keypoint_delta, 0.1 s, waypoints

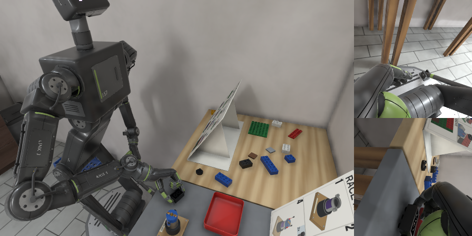R -29 668 526, 54 67 -50, 68 0 73, 29, tips 15 15 124, 15 75 126, 6 43 75, -10 40 66, -21 39 59. L -345 908 927, -56 63 -55, -80 -21 57, 96, tips 15 12 123, 21 -106 124, 4 -106 125, -12 -107 122, -28 -104 102. Base. Camera 1464, -2 53 85, 100 4 0

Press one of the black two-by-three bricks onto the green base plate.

R500485500511500512489500488t501516498i501485497m500500495r500500495l500500497 L500500499500499500500499500t500500500i500500500m500500500r500500500l500500500 B499499500
